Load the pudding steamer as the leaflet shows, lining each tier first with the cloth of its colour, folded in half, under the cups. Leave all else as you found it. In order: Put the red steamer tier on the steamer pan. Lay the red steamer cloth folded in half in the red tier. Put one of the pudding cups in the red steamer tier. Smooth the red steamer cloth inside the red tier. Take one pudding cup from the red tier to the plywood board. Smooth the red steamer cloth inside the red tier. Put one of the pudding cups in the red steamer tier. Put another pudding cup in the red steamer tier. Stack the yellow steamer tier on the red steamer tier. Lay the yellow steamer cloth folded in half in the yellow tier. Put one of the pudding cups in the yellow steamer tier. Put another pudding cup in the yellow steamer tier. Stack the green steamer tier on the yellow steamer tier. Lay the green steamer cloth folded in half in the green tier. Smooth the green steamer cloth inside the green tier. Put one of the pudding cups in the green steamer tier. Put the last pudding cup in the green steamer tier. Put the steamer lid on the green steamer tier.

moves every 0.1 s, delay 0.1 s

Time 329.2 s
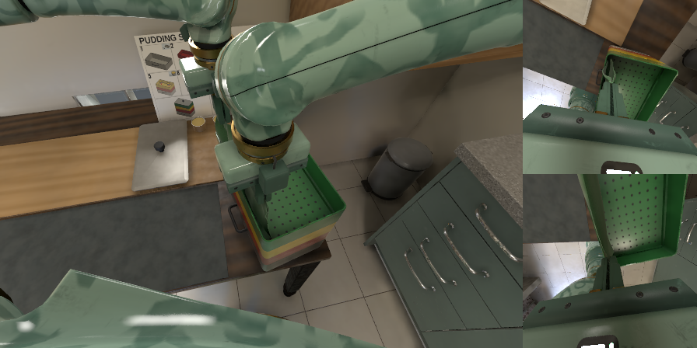C555 R502586298500600500592500540002e570508292 L482585344500600500592500540002e416520316 E512555

hold
hold
hold
hold
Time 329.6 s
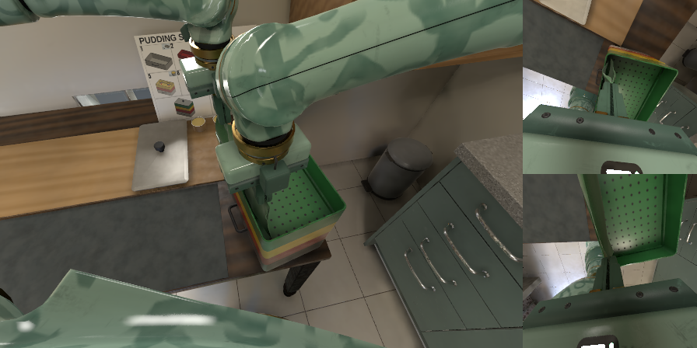C555 R502586298500600500592500540002e570508292 L483585344500600500592500540002e416520316 E512555

hold
hold
hold
hold
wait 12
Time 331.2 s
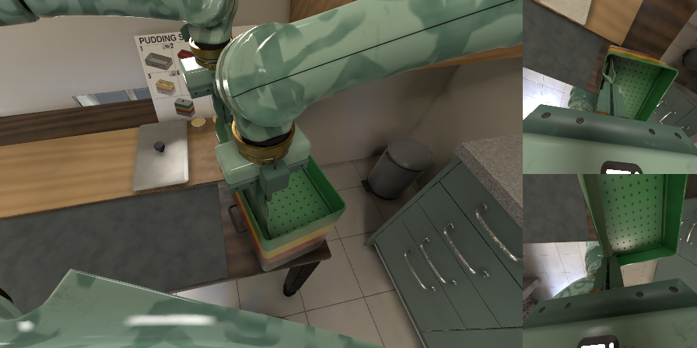C555 R502586298500600500592500540002e570508292 L483585344500600500592500540002e416520316 E512555

hold
hold
hold
hold
hold
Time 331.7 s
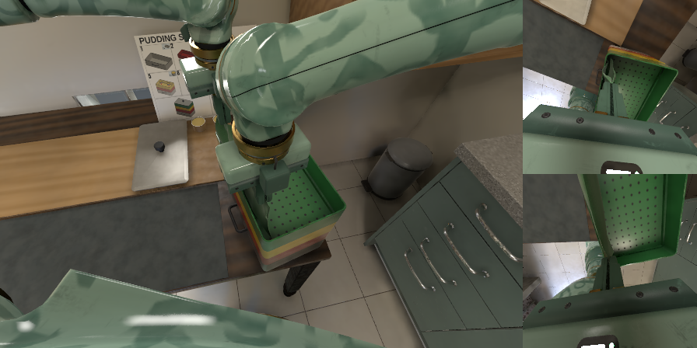C555 R502586298500600500592500540002e570508292 L483585344500600500592500540002e416520316 E512555

hold
hold
hold
hold
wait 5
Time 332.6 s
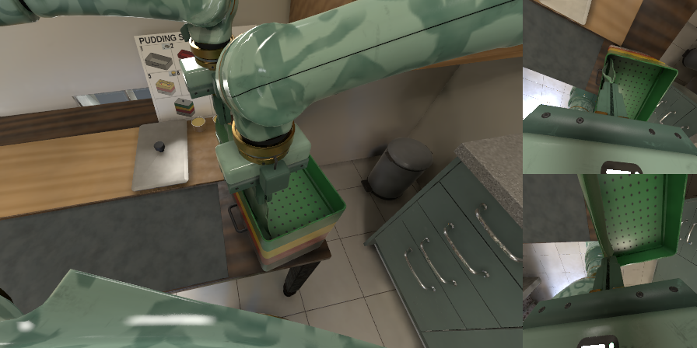C555 R502586298500600500592500540002e570508292 L483585344500600500592500540002e416520316 E512555

hold
hold
hold
hold
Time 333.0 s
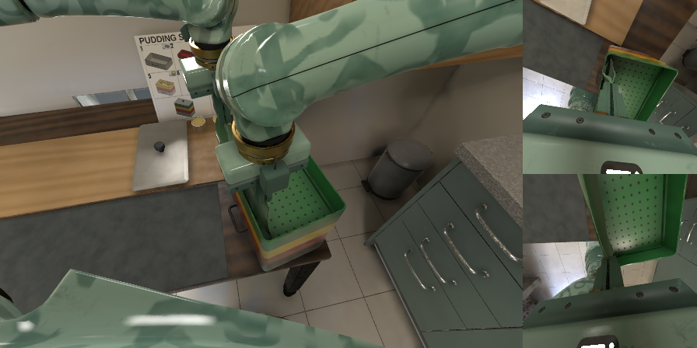C555 R502586298500600500592500540002e570508292 L483585344500600500592500540002e416520316 E512555

hold
hold
hold
hold
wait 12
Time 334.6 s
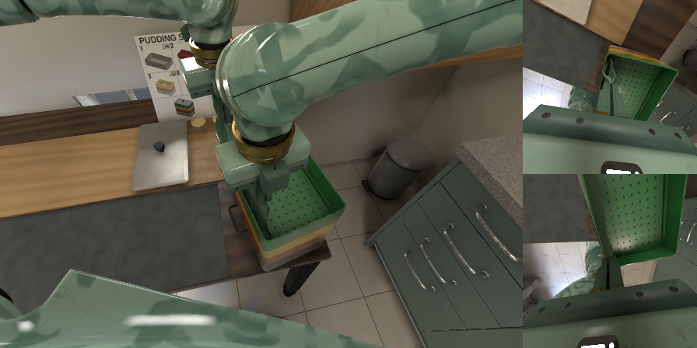C555 R502586298500600500592500540002e570508292 L483585344500600500592500540002e416520316 E512555

hold
hold
hold
hold
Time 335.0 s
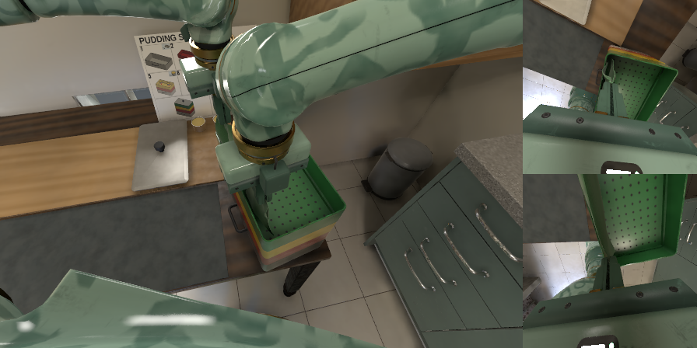C555 R502586298500600500592500540002e570508292 L483585344500600500592500540002e416520316 E512555

hold
hold
hold
hold
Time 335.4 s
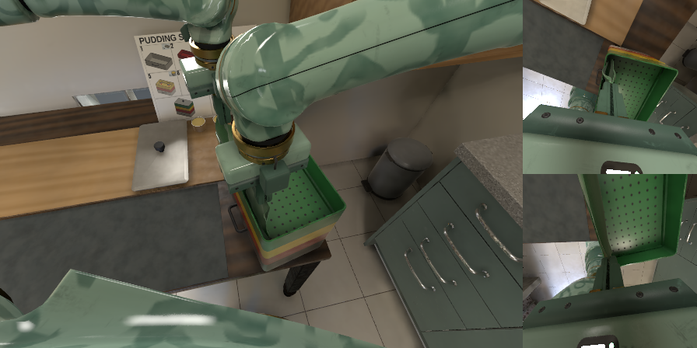C555 R502586298500600500592500540002e570508292 L483585344500600500592500540002e416520316 E512555

hold
hold
hold
hold
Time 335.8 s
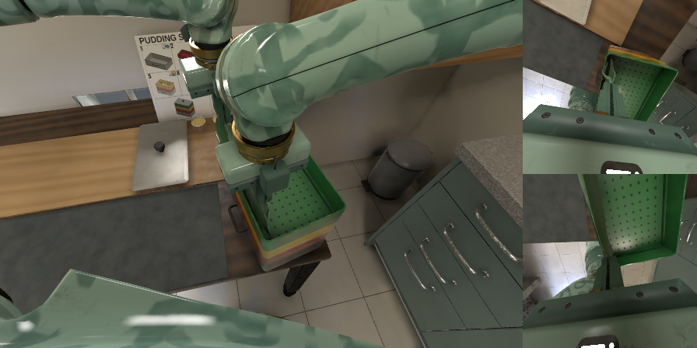C555 R502586298500600500592500540002e570508292 L483585344500600500592500540002e416520316 E512555

hold
hold
hold
hold
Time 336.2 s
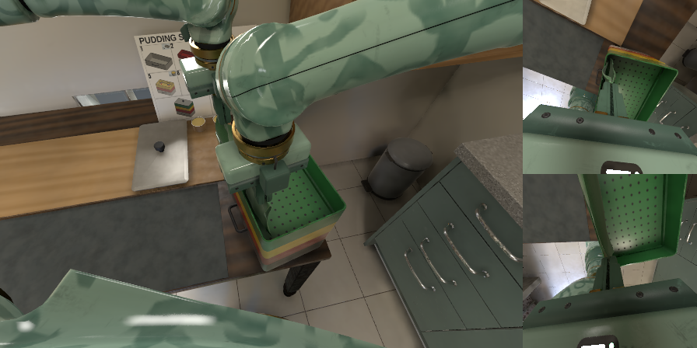C555 R502586298500600500592500540002e570508292 L483585344500600500592500540002e416520316 E512555

hold
hold
hold
hold
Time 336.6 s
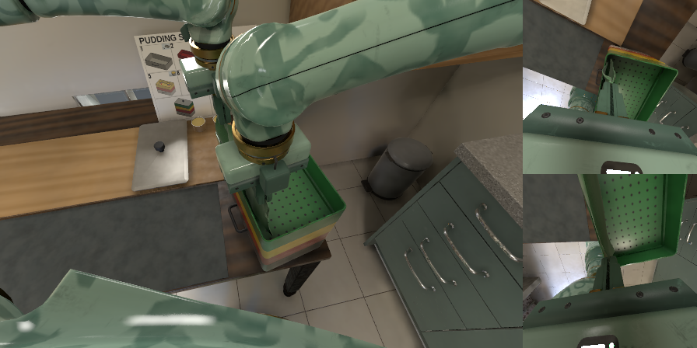C555 R502586298500600500592500540002e570508292 L483585344500600500592500540002e416520316 E512555

R500501499 L500501500
R500503499 L500503500
R500505499 L501505500
R502505500500500501500 L502506500
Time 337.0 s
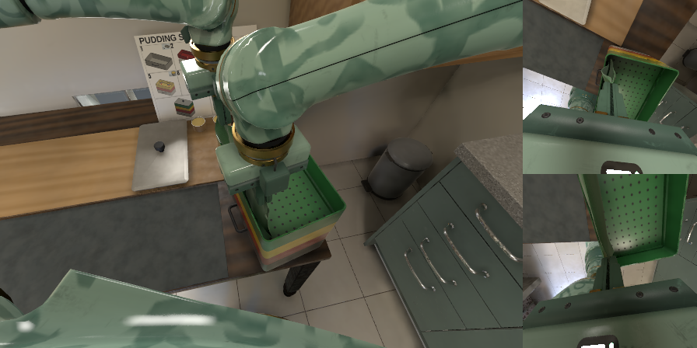C555 R502587298500600500592500539002e570509292 L483586344500600500592500540002e416521317 E512555

R504504501 L503505501
R506504502499500501500 L505504502500501501500
R506504502499500501500 L506504502
R506503502 L506504502500500501500
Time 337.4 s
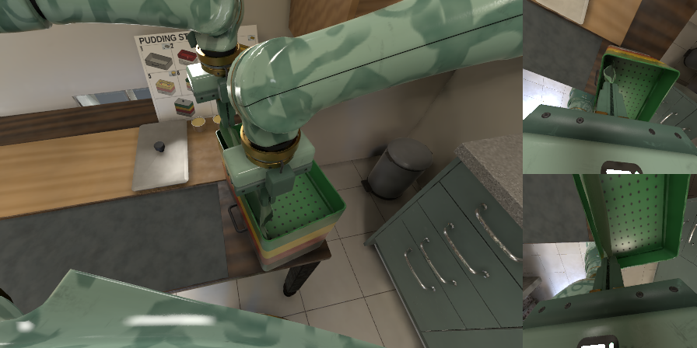C555 R504589298499600499592501540002e572511292 L484588345499600499592501539002e418522318 E512555

R506503502500500501500 L506504502500500501500
R506504502 L505504502500500501500
R507504502499500501500 L505504502500500501500
R507503502 L506504502500500501500
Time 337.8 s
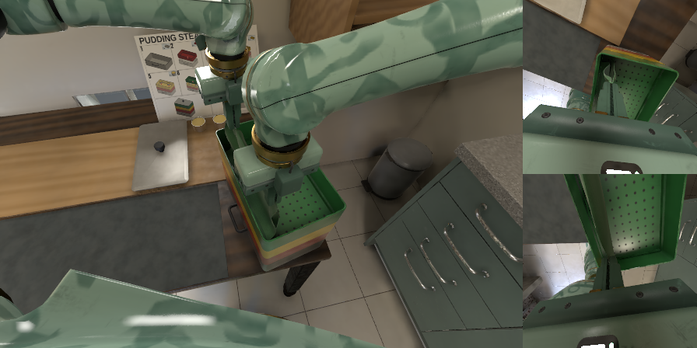C555 R506591300497600499592503540002e575513292 L487590346497600499592503539002e422523319 E512555

R506503502499500501500 L506504502499500501500
R506504502500500502500 L506503502499500502500
R506504502500500502500 L506503502
R506503501499500501500 L506503502500500501500
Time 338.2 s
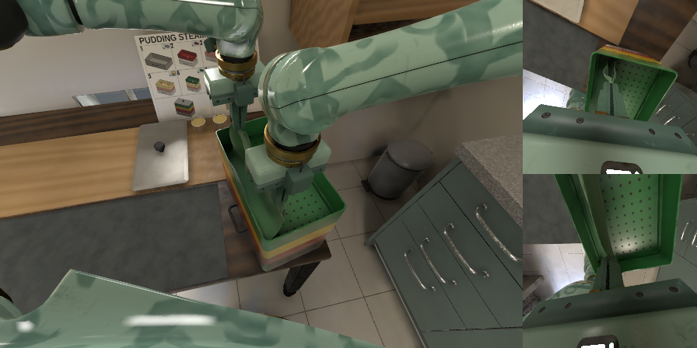C555 R509593301495600498592505540002e579515292 L490592347495600498592505539002e426524320 E512555

R506503502499500501500 L505503502500500501500
R506503502 L505503502500500502500
R505503502500500501500 L505503502
R505503501500500502500 L504503502500500501500
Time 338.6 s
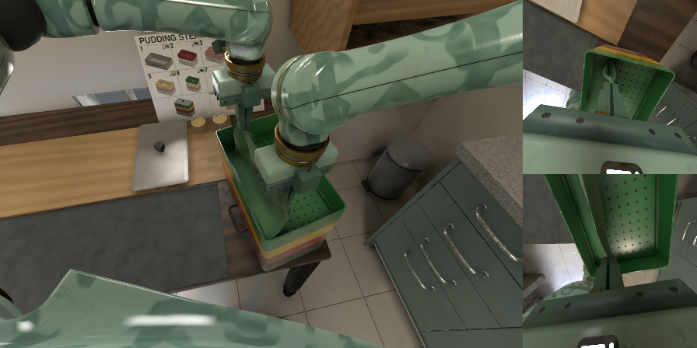C555 R512594302494600497592507540002e583517292 L492594348493600497592508539002e430525321 E512555

R504502501 L503502501
R502501501 L502501501
R501501500 L501500500500500500500
hold
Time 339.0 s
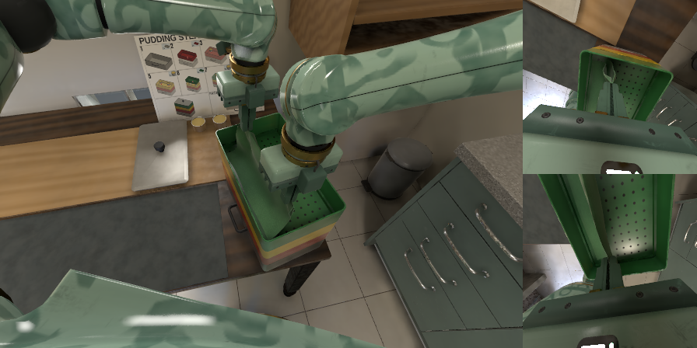C555 R513596303492600497591508540002e585519291 L493595349492600497592508539002e432525321 E512555

hold
hold
R501496500500500499500 L501496500500500499500
R501492500500500498500 L501492500501500497500
R502488500501500497500 L501487500502500496500
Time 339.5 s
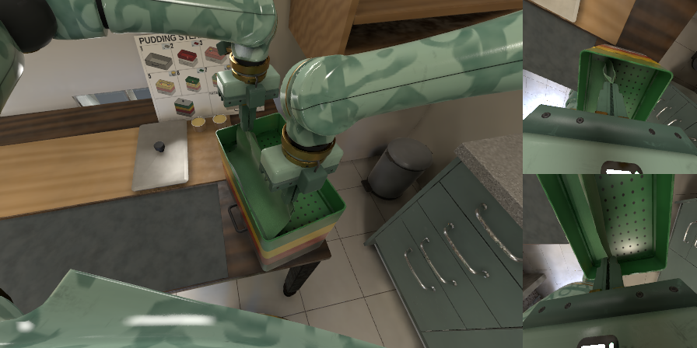C555 R514595303493600497591508540002e585518291 L494594349493600497592508539002e432525321 E512555

R503485500502500497500 L501484501503500495500
R504485501501500496500 L503483501503500494500
R505487502501501496500 L504484501503500493500
R507490503501500496500 L507489503503500493500
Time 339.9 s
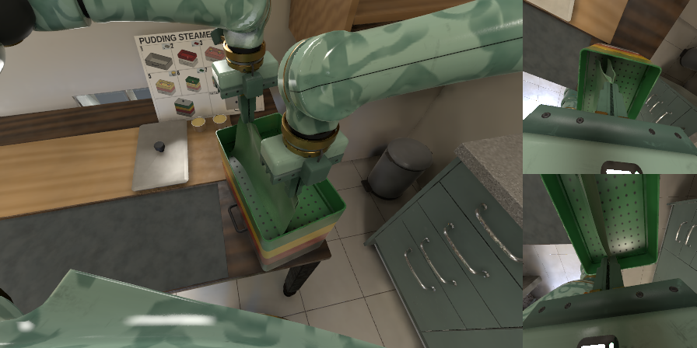C555 R515589303497600499592503540002e584513290 L495588349501600501592499540002e428523320 E512555

R510493503501500497500 L511492505503500492500
R514496505501500497500 L515495505503500492500
R516498506501500497500 L516496506503500492500
R515498506501500497500 L516497507504500492500
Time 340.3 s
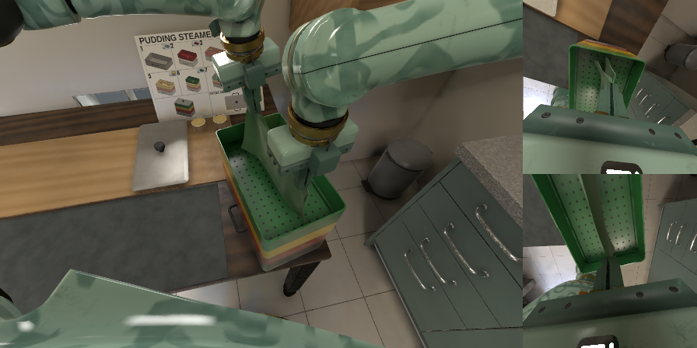C555 R519586305503600501592497540002e585509288 L499584351512599505591487539002e426523320 E512555

R515498506501500497500 L516497507504500492500
R516499506501500497500 L516498506504500492500
R516500506501500497500 L516499506504500492500
R514501505501500498500 L515500506503500493500
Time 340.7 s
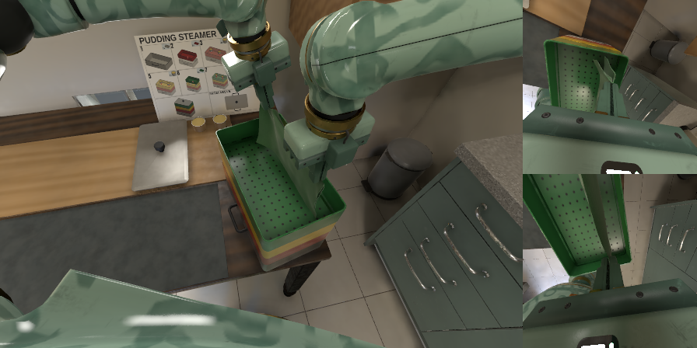C555 R526586308507600502592493539002e588508287 L506583354524597510589474538002e426526320 E512555

R513501505501500498500 L513500506503500493500
R510500504 L510500504502500495500
R506499502 L506500502502500497500
R503500500 L503499501501500498500
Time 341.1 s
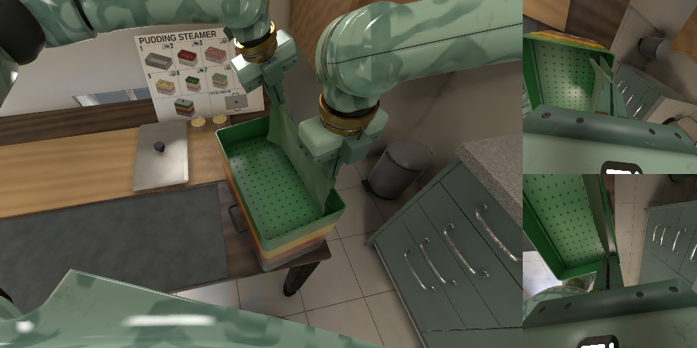C555 R532586311509600504591490540002e591509285 L512583357532594514586465537002e427529321 E512555

hold
hold
hold
L500500499
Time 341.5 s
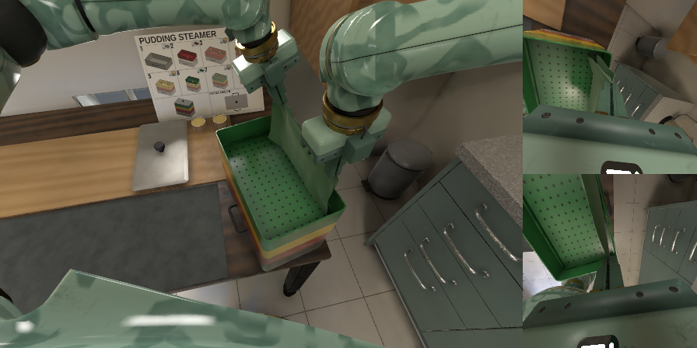C555 R533586311509599504591490539002e592509285 L513583357534593515585463537002e427529321 E512555

hold
hold
hold
hold
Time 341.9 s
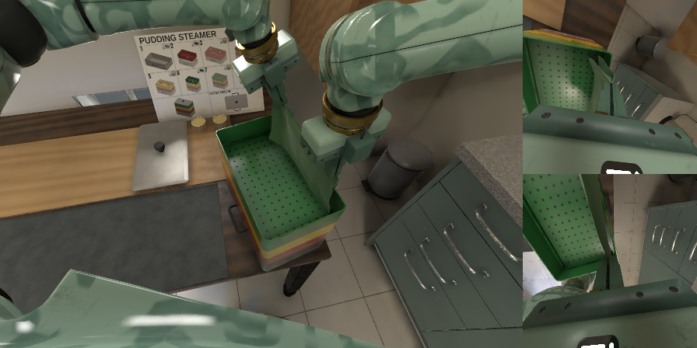C555 R533586311509599504591490539002e592509285 L513583357534593515585463537002e427529321 E512555

hold
hold
hold
hold
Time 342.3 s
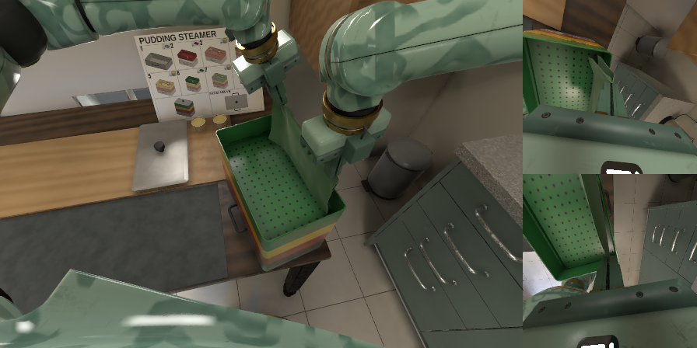C555 R533586311509599504591490539002e592509285 L513583357534593515585463537002e427529321 E512555

hold
hold
hold
hold
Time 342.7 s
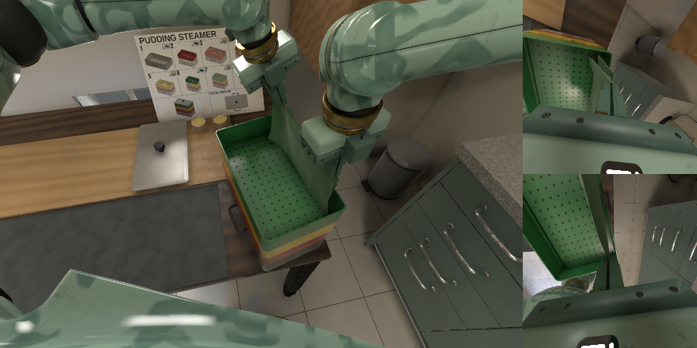C555 R533586311509599504591490539002e592509285 L513583357534593515585463537002e427529321 E512555

R501500500 L501499500
L503498501
R502500500 L505497502
R502500500 L506497503
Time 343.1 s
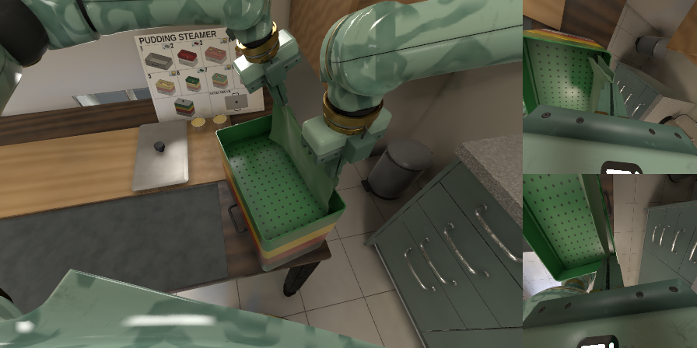C555 R533586311509599504591490539002e592509285 L514583357534593514585463537002e428529321 E512555

R501501500e501504501 L505498502
R501502500e502505501 L504499501
R501503499 L500502500
R499504499 L497504499
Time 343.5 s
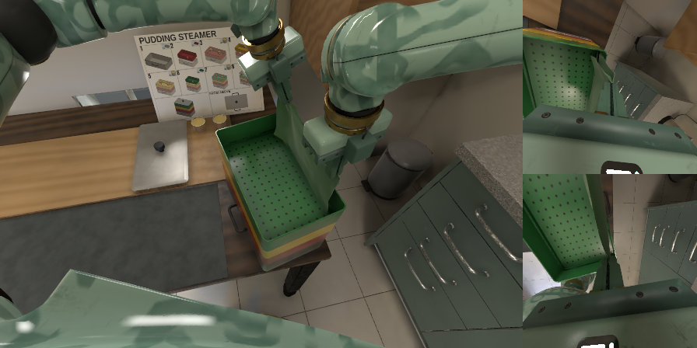C555 R533587311509600504591490539002e593510285 L516582358534593514585463537002e430529321 E512555

R498503499 L495503498500500501500
R497502498 L493502497
R496501497 L493502496500500502500
R496501497 L493502496499500502500
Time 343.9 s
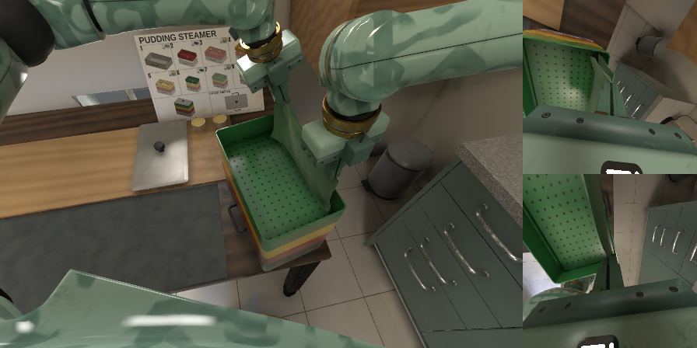C555 R533588311509599504591490539002e592511286 L514584357533593514586464537002e428530321 E512555

R497501498 L493501497499500502500
R497502498 L493501497499500502500
R496502498 L493502497
R496501498 L493502497499500502500
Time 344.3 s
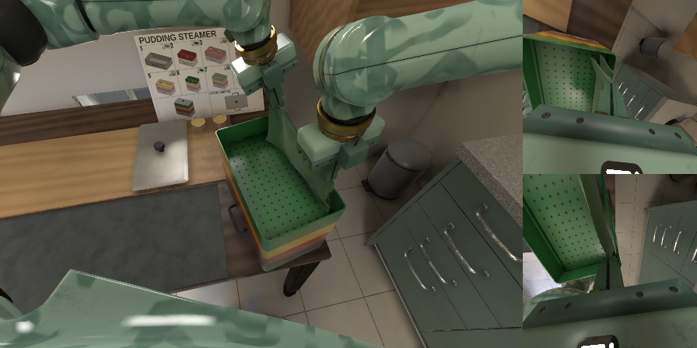C555 R531589310509599504591490539002e591511287 L511585356530594513587467537002e427529321 E512555

R497501498 L494503497499500503500
R497502498 L497503498499500503500
R497502498 L500504499499500503500
R498502498 L500505500499500504500
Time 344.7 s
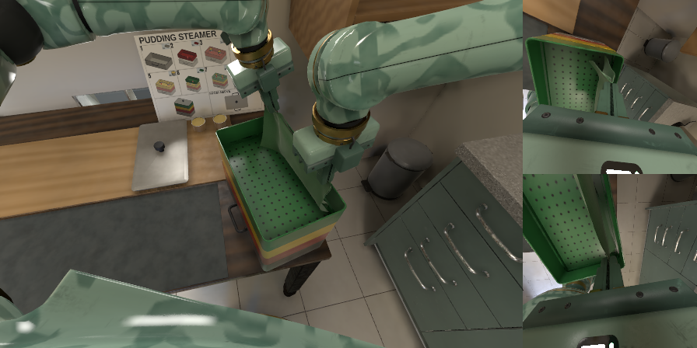C555 R530590310509600504591490539002e589511287 L509586355527596512588471538002e426529321 E512555

L500504500499500504500
R499500499 L501502500499500502500
R499500499 L500501500
hold
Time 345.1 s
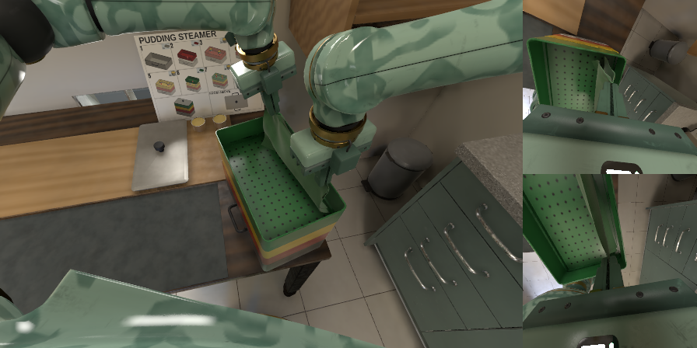C555 R529590309509600504591490539002e589512288 L509588355522597510589475538002e429529321 E512555

hold
hold
hold
R500499499501500499500 L501497500502500499500
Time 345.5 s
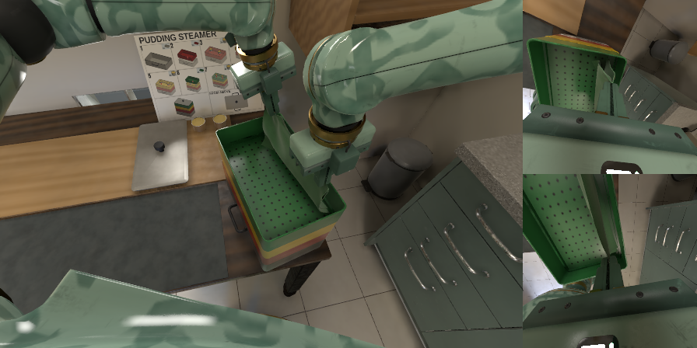C555 R529591309509600504591490539002e589512288 L509588355523597510589475538002e429529321 E512555

L502495500503500497500
L503492500505499494500
R500500500500500498500 L504491501507499492500
R500500500501500498500 L504490501507499491500
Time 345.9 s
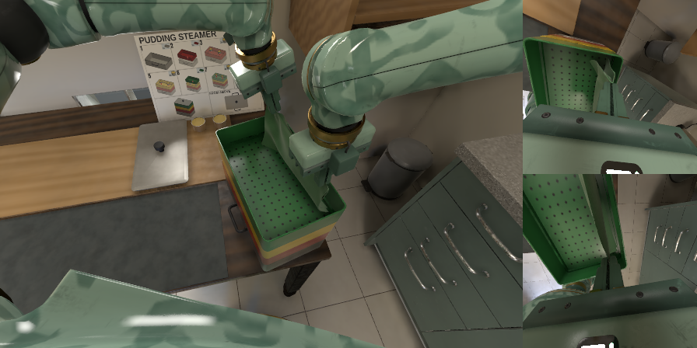C555 R529590309510599505591489539002e588511288 L510586355527595514588470537002e427529321 E512555

R500500499501500498500 L503490501507498491500
L503492501507498492500
R500500499500500499500 L503494501507499492500
R500500499501500498500 L502495501507499491500
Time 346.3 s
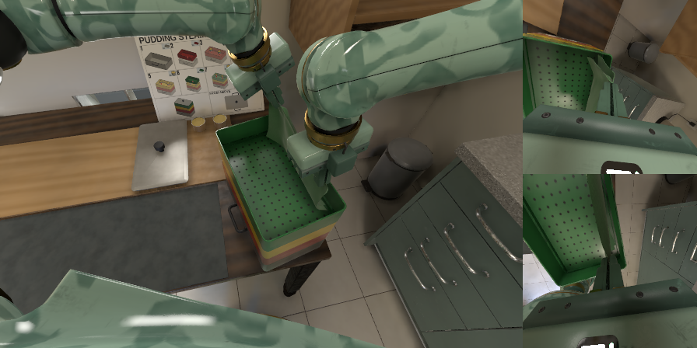C555 R529591309513599506591486539002e587510288 L511583356538589525582455535002e421530320 E512555

L501496501506498491500
R500499499500500499500 L501497501506498492500
R500499499500500499500 L502497501505499493500
L502497501504499495500
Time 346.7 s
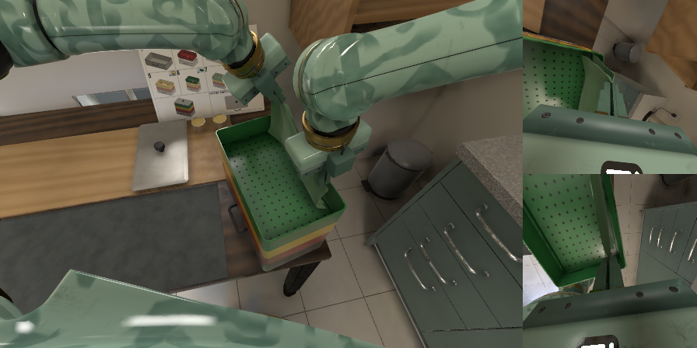C555 R529590309515599507591484539002e586510288 L512581356549581534575442532002e415533318 E512555

R500500499500501499500 L501497500503499496500
hold
hold
hold
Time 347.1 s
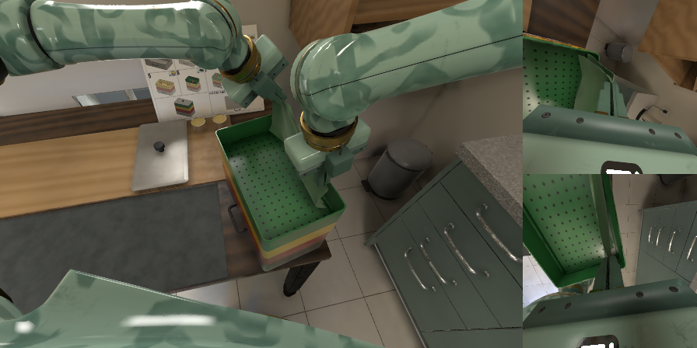C555 R529591309516598507591483538002e584509288 L513580356553576538571436530002e413535317 E512555

hold
hold
hold
hold
